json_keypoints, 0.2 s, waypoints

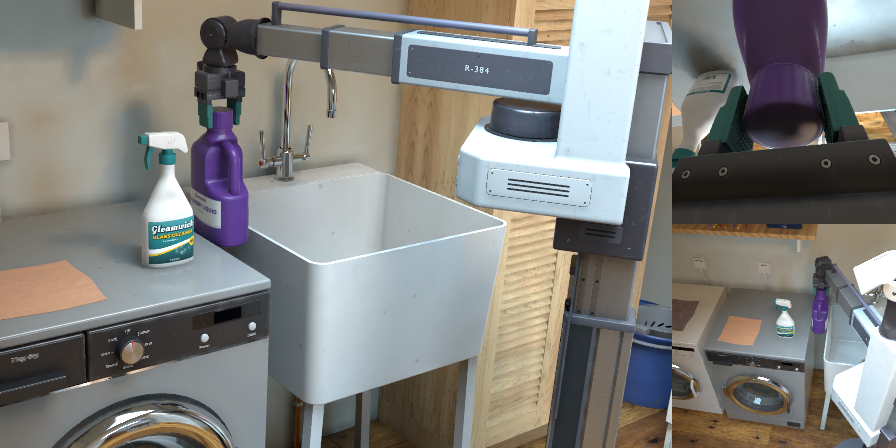R 703 -109 248, 0 0 -100, -58 -81 0, 57. Base. Camera -58 1784 723, 24 -92 -32, -96 -27 5
{"arm": {"points": [703.8, -109.1, 368.4, 725.7, -77.9, 248.3, 680.8, -140.1, 248.4]}, "base": [0.0, 0.0, 0.000]}

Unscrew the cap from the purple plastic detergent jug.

{"arm": {"points": [703.3, -108.1, 363.8, 722.5, -80.8, 243.8, 683.3, -135.2, 243.9]}}
